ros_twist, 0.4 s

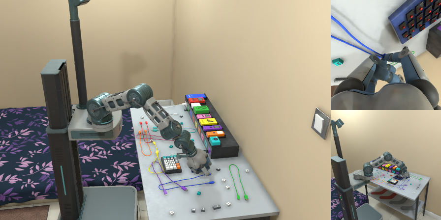R 624 -348 47, 51 13 -85, 82 21 53, 0, tips 0 21 128, 9 0 153, 0 -19 96, -9 0 153. Base. Camera 322 -1707 1115, 6 89 -46, 100 -6 2

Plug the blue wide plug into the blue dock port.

twist: {linear: {x: -0.093, y: -0.047, z: 0.139}, angular: {x: 0.00, y: -0.01, z: -0.54}}
gripper: {position: 0.000}
thumb: {thumb_x: 0.000, thumb_y: 0.000, thumb_z: 0.000}
index: {index_x: 0.000, index_y: 0.000, index_z: 0.000}
middle: {middle_x: 0.000, middle_y: 0.000, middle_z: 0.000}
ring: {ring_x: 0.000, ring_y: 0.000, ring_z: 0.000}
cmd_vel: {linear: {x: 0.000, y: 0.000}, angular: {z: 0.000}}
